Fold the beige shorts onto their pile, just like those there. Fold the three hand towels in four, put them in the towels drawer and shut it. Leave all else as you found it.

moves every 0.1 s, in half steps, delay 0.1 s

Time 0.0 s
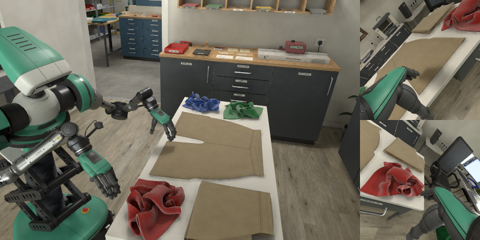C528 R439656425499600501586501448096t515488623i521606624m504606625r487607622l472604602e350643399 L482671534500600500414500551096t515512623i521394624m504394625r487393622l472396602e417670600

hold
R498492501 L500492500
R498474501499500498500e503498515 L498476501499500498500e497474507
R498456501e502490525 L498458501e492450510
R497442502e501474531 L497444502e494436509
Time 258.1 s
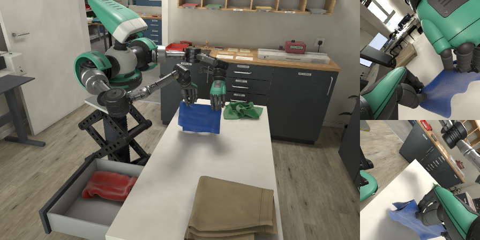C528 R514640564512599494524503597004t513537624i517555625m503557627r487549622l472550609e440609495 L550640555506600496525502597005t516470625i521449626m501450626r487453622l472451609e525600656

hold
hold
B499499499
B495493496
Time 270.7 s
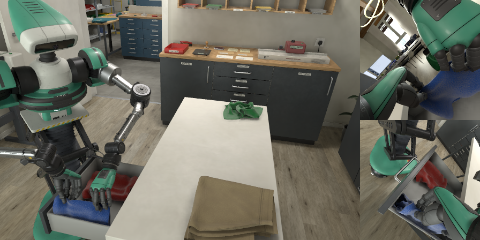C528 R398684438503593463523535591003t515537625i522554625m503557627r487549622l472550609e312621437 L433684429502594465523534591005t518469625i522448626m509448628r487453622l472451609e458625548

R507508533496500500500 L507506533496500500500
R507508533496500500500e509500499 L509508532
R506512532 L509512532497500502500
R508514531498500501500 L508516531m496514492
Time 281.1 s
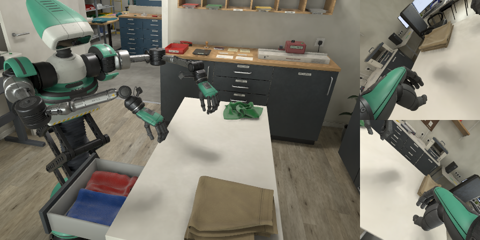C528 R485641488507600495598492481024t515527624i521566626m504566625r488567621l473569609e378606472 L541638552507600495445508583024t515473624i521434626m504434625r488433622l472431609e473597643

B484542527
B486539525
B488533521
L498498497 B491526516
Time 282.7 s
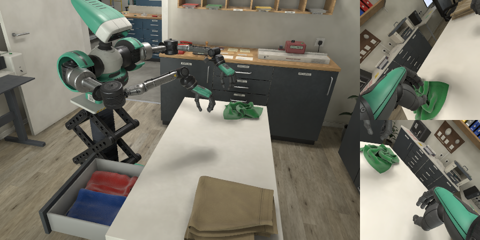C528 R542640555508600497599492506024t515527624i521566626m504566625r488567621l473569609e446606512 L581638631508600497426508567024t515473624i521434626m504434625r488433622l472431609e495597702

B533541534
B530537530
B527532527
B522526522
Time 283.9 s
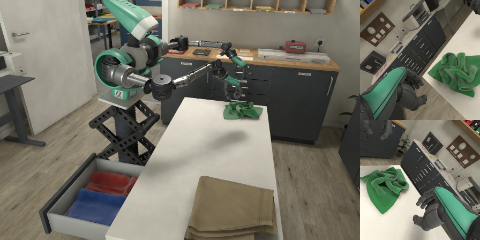C528 R577640589509600498598492520024t515527624i521566626m504566625r488567621l473569609e484606531 L605638670509600498417508556024t515473624i521434626m504434625r488433622l472431609e508597725

hold
hold
hold
hold
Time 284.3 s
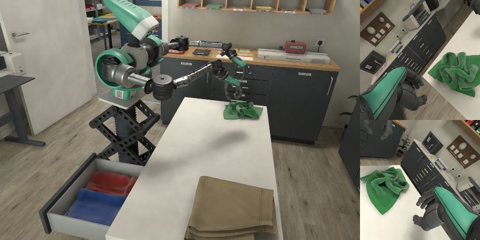C528 R577640589509600498598492520024t515527624i521566626m504566625r488567621l473569609e484606531 L605638670509600498417508556024t515473624i521434626m504434625r488433622l472431609e508597725

R499508510500494500500 L494500502
R500520522497488499500 L486500504500502500500
R499534536497478499500 L475502506500504500500
R499544546497470499500 L466506506500506500500
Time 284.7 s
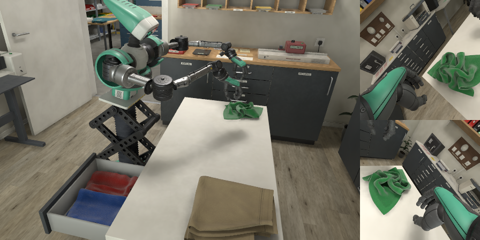C528 R577643592509600497596492526024t515527624i521566626m504566625r488567621l473569609e485608533 L603638671509600498418508556024t515473624i521434626m504434625r488433622l472431609e506597727

R498552549496466498500 L461508506500506500500
R499552543494464499500 L460510504500506500500
R499550539494464499500 L459514503501508502500
R499550532497466499500 L459516503501508502500
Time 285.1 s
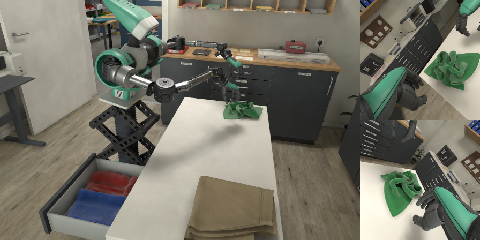C528 R577654602510599496586493550024t515527624i521566626m504566625r488567621l473569609e486613538 L595640672509600498420509560024t515473624i521434626m504434625r488433622l472431609e500598732

R499550524497468499500 L461516502500506500500
R499548520497472499500 L461516502500506500500
R498546516497478499500 L458520501501508502500
R499542510499482498500 L458524498501508502500
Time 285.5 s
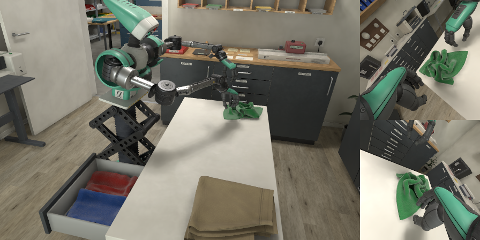C528 R577665607511599497573494568024t515527624i521566626m504566625r488567621l473569609e487618542 L586644672509600498424508564024t515473624i521434626m504434625r488433622l472431609e494598736

R499534506500488500500e501510509 L469520496500506500500
R499522503500492500500 L479514497500504500500
R500510500 L489506498
R500502500
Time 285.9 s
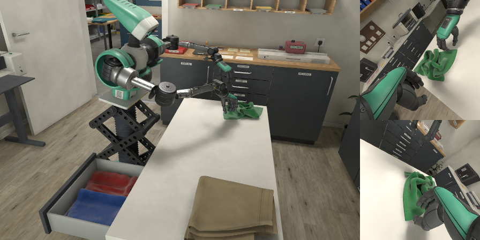C528 R577672609512599497567494574024t515527624i521566626m504566625r488567621l473569609e487620544 L580648671509600498426508567024t515473624i521434626m504434625r488433622l472431609e490598737

hold
hold
R500510500
R498520501
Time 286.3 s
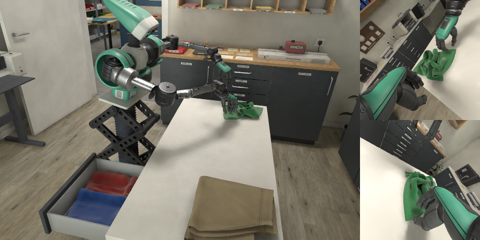C528 R577672609512599497567494574024t515527624i521566626m504566625r488567621l473569609e487620544 L580648671508600498426508567024t515473624i521434626m504434625r488433622l472431609e490598737

R498528504
R499530503
R499530503
R498524501
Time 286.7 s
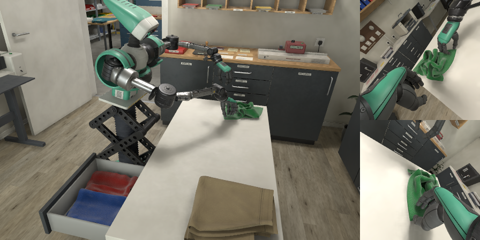C528 R577679609512599497567494574024t515527624i521566626m504566625r488567621l473569609e486623546 L580648671508600498426508567024t515473624i521434626m504434625r488433622l472431609e490598737

R498514501
hold
hold
Rt501500500
Rt501502500i500496499m500498500r500498500l500498500
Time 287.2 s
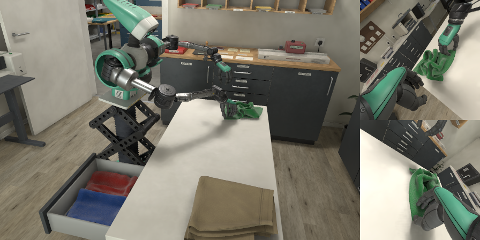C528 R577680610512599497567494574024t514527624i521566626m504566625r488567621l473569609e486624546 L580648671508600498426508567024t515473624i521434626m504434625r488433622l472431609e490598737

Rt501504500i500494499m500495500r500495500l500495500
Ri500495500
Rt501504500i500496500m500495500r500495500l500495500
Rt501503500i500496500m500495500r500495500l500495500
Rt501503500i500495500m500495500r500495500
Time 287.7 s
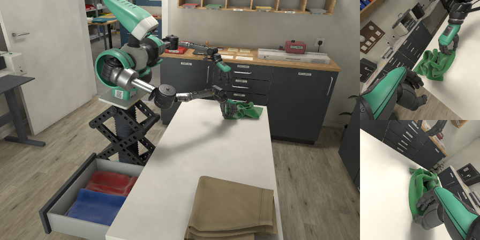C528 R577680610512599497567494574014t514531624i521560625m504560625r488561621l473563609e486624546 L580648671508600498426508567024t515473624i521434626m504434625r488433622l472431609e490598737

Rt501504500i500495500m500495500r500495500l500495500
Ri500495500m500495500r500495500l500495500
Rt501504500i500495500m500495500r500495500l500495500
Rt501504501i500494500m500495500r500495500l500495500
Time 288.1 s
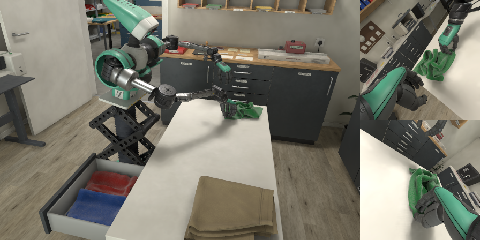C528 R577680610512599498567494574005t514534624i521555626m504554625r488554622l472556609e486624546 L580648671508600498426508567024t515473624i521434626m504434625r488433622l472431609e490598737

Rt501504500i500494499m500494500r500495500l500495500
R499506498498500501500t501506500i500493498m500494500r500495500l500495500
Rt501508499
Rt501508498m501497498
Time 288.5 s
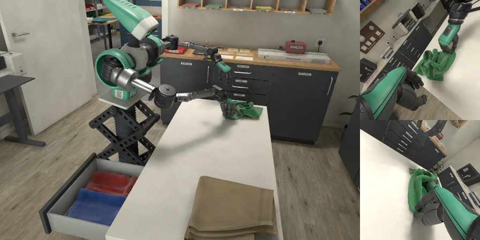C528 R577680610512599497567494574000t514536625i521551626m504549627r487548622l472550609e486624546 L580648671508600498426508567024t515473624i521434626m504434625r488433622l472431609e490598737

Rt502521492i498488495m501493496
Rt504532485i498482492m501490494
Rt505533483i498481491m501490494
Rt506528485m502492495
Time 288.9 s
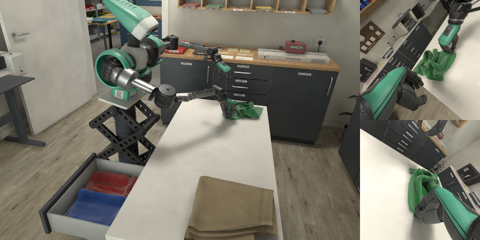C528 R577680610512599497567494574000t513545623i520549625m503546625r488547622l472549609e486624546 L580648671508600498426508567024t515473624i521434626m504434625r488433622l472431609e490598737

hold
hold
Rt506525487 L500500500
R499504498
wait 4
R497488495
R495472492
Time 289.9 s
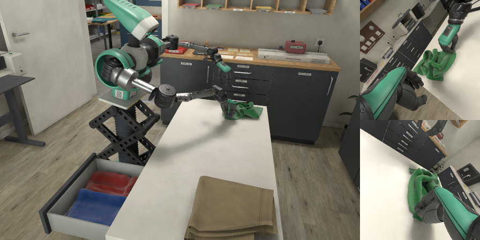C528 R577680610512599497567494574000t513546622i521549625m503546625r488547622l472549609e486623546 L580648672508600498426508567024t515473624i521434626m504434625r488433622l472431609e490598737

R491462487
R485462484
R480468480
R479478475e489488464
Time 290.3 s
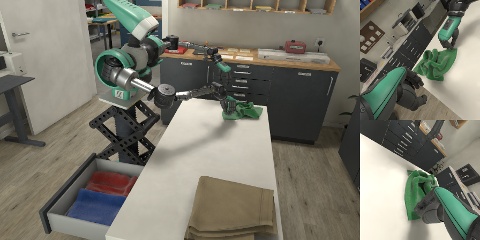C528 R574672607512599497567494574000t513546622i521549625m503546625r488547622l472549609e485621539 L580648671508600498426508567024t515473624i521434626m504434625r488433622l472431609e490598737

R486490483t504512495i499492496m502500498r500504500l500504500
hold
Rt504516493i498489495m502498498
Rt505522489i497484493m501494497
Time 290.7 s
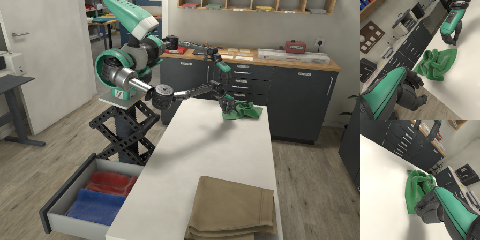C528 R572670604512599497567494574000t514547622i522551625m504549625r488550622l472553609e484620536 L580648671508600498426508567024t515473624i521434626m504434625r488433622l472431609e490598737

Rt503517491i498487494m500495497
R502500503t502506495i499495497m499502499r500505501l499505501
R507504507t500487501i500510501m499513501r500514501l499511501
R511506510t500474503i501521502m499518502r500517500l500518500
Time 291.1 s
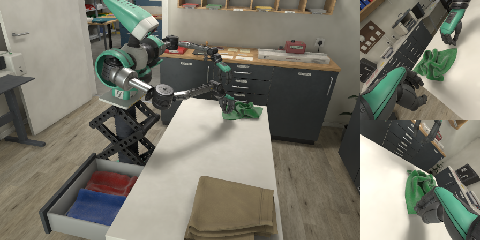C528 R572671604512599497567494574000t514547621i522552625m503551624r487554622l472556610e484620538 L580648671508600498426508567024t515473624i521434626m504434625r488433622l472431609e490598737

R512508511t500475503i501517502m500519503
R513508513i499513500m501511500r500509499l501509499
R513510513t500494500
R513510513t501499500i499502499l501502500
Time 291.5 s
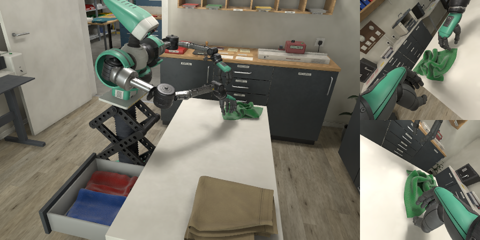C528 R575672607512599497567494574034t514522624i522571627m503571626r487570622l472572609e486621542 L580648671508600498426508567024t515473624i521434626m504434625r488433622l472431609e490598737

R513508513
R511506510
R510504508t501501501i499499500
R505502504
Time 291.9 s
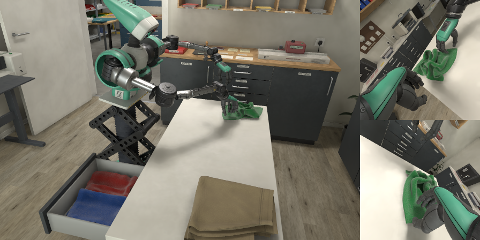C528 R578674609512599497567495574035t514522624i522572626m504572626r487572621l473574609e487621546 L580648671508600498426508567024t515473624i521434626m504434625r488433622l472431609e490598737

Ri499500499
hold
hold
R499512498
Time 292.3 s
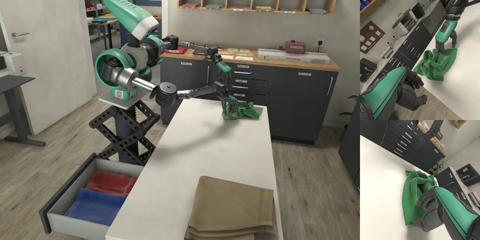C528 R578675610512599497567494574034t515522625i521572625m504572626r487572621l473574609e487621547 L580648671508600498426508567024t515473624i521434626m504434625r488433622l472431609e490598737

R499524498
R499530498
R497528499
R497518499
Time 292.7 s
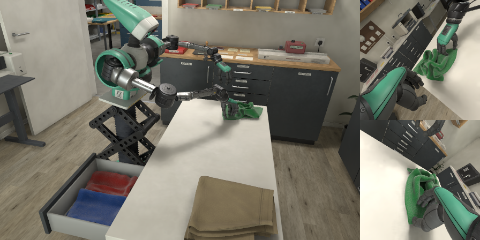C528 R578680609512599497567494574034t515522625i521572625m504572626r487572621l473574609e487623548 L580648671508600498426508567024t515473624i521434626m504434625r488433622l472431609e490598737

hold
Rt501499500
hold
Rt501502500i500498500m500496499r500498500l500498500
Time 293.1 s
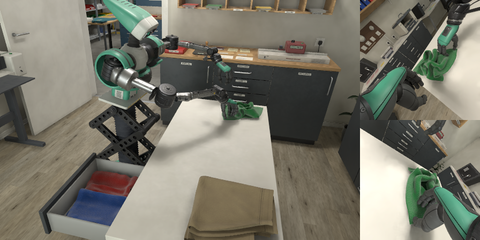C528 R578680609512599497567495574034t514523624i521572625m504572626r487572621l473574609e487623548 L580648671509600498426508567024t515473624i521434626m504434625r488433622l472431609e490598737

Rt501504500i500496500m500494499r500495500l500496500
Rm500495500l500496500
Rt501504500i500496500m500496500r500495500l500495500
Rt501504500i500496500m500496500r500495500l500495500
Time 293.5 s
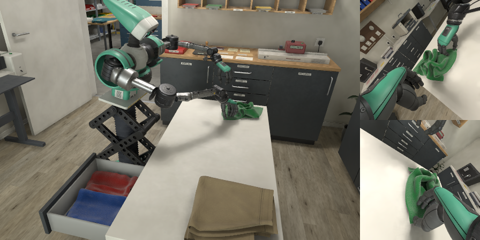C528 R578680609512599497567495574027t514525624i521568625m504566625r487567621l473569609e487623548 L580648671509600498426508567024t515473624i521434626m504434625r488433622l472431609e490598737

Ri500496500m500495500r500495500l500495500
Rt501504500i500496500m500495500r500495500l500495500
Rt502504500i500496500m500495500r500495500l500495500
Rt502504500i500496500m500495500r500495500l500494500
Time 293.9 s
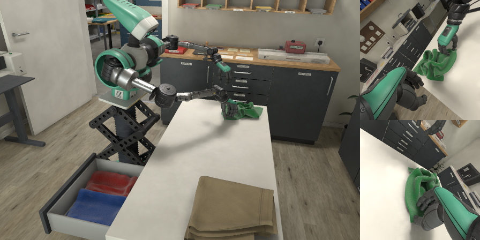C528 R578680609512599497567494574018t513528624i521564625m504560625r487560621l473562609e487623548 L580648671509600498426508567024t515473624i521434626m504434625r488433622l472431609e490598737

Rt502504500i500495500m500495500r500495500l500494500
Rt501504500i500495500m500495500r500495500l500494500
Rt501504500i500495500m500495500r500495500l500494500
Rt501505500i500495500m500495500r500495500l500494500
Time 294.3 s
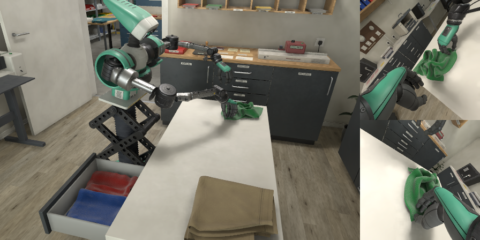C528 R578680610512599497567494574010t514532624i521559626m504554626r487554622l472555610e487623548 L580648671509600498426508567024t515473624i521434626m504434625r488433622l472431609e490598737

Rt501505500i500495500m500494500r500495500l500494500
Rt501506500i500494500m500494499r500495500
Rt501507500i500493499r500496500
Rt501502500i501492499
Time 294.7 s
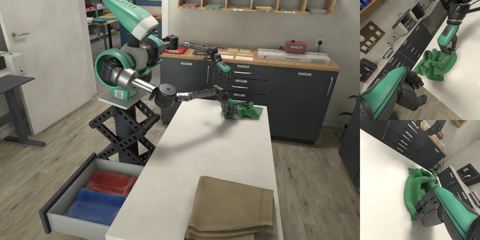C528 R578680610512599497567494574003t514534625i521554626m503550626r487548622l472549610e487623548 L580648672509600498426508567024t515473624i521434626m504434625r488433622l472431609e490598737

Rt501506499i500496499
Rt503518494i499491496m501494497
Rt504529488i498485493m501491495
R501510497t506537483i498481491m502489494
hold
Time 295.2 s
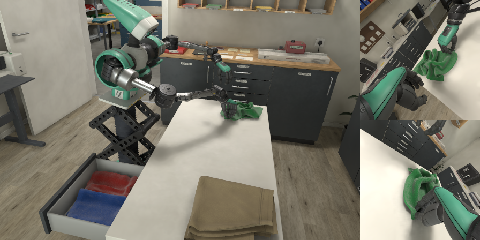C528 R578680610512599497567494574000t513536625i520552626m505549626r487547622l472549610e487623548 L580648672509600498426508567024t515473624i521434626m504434625r488433622l472431609e490598737

Rt506535483
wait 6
R499508498
hold
hold
hold
hold
R497496499
R496482498
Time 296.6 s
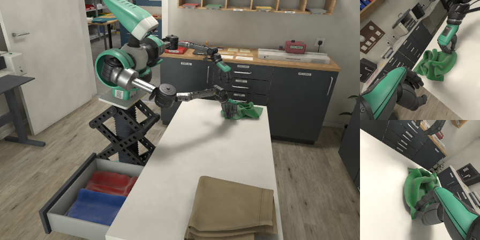C528 R578679609512599497567494574000t515537625i522551626m508549626r487547622l472549610e487623547 L580648671509600498426508567024t515473624i521434626m504434625r488433622l472431609e490598737

R496470493
R491466489t504525487
R486470485
R485478481m497489494e493486471
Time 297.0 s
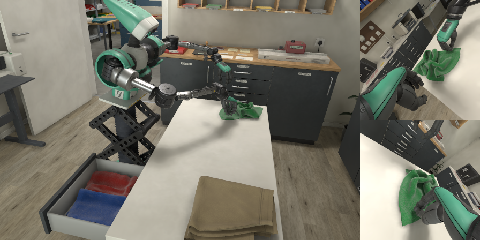C528 R577674608512599497567494574000t515545622i522549625m508549626r487547622l472549610e486621543 L580648671508600498426508567024t515473624i521434626m504434625r488433622l472431609e490598737

R491488487
Rm497492494r500504500l500502500
Rl500504500
hold
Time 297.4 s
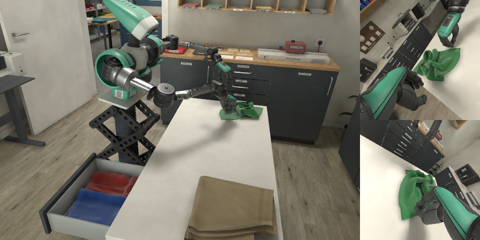C528 R575672606512599497567494574000t514546622i522549625m506550626r487549622l472550610e485620540 L580648671508600498426508567024t515473624i521434626m504434625r488433622l472431609e490598737

Rt504519490i498488494m499493496
R499500503t502506496i499497498m499503499r500508501l499508501
R500502504t500482502i499517503m498520502r499520501l498520501
R502504506t499463503i498535503m499528501r500530500l499524501
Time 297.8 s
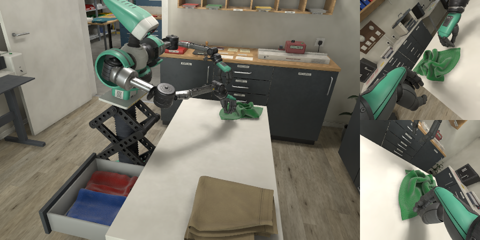C528 R575672606512599497567494574000t514549620i524548624m504553625r487556622l471557610e486620541 L580648671508600498426508567024t515473624i521434626m504434625r488433622l472431609e490598737

R503504508i500528503m500521501r501521499l501519499
R502506511t500478501i499517499m500513499r501512499l501511499
R502506511i498508499m500507499l502507498
R502506511t501497500i498504499m500504499
